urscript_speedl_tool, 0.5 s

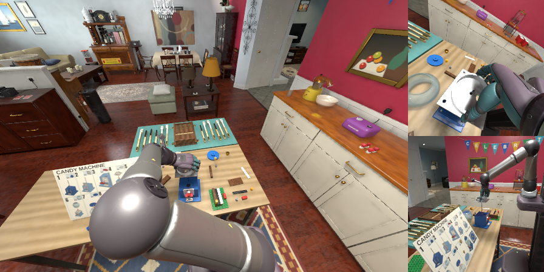R -83 586 431, 4 97 22, 98 -8 18, 96, tips 16 -19 120, 21 93 126, 5 93 126, -13 88 122, -28 90 109. Base. Camera 853, 0 66 75, 100 0 0

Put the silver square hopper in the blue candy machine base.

speedl(in_tool([-0.037, -0.014, 0.171, 0.00, 0.00, 0.00]), a=5)
rq_move(38)
set_thumb([0.000, 0.000, 0.000])
set_index([0.000, 0.000, 0.000])
set_middle([0.000, 0.000, 0.000])
set_ring([0.000, 0.000, 0.000])
set_little([0.000, 0.000, 0.000])
set_base([0.000, 0.000, 0.000])
